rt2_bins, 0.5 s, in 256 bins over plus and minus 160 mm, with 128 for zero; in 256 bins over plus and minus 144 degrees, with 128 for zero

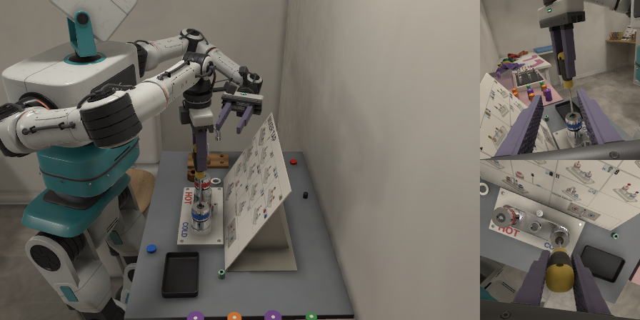R 372 -4 252, 1 1 -100, 54 -84 0, 32. L 389 182 267, 0 -99 -13, -100 0 0, 52. Base. Camera 723 -858 840, -23 81 -53, 96 29 3

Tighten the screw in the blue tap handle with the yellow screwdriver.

0 128 126 128 128 128 73 255 128 128 128 128 128 128 151 128 128 128
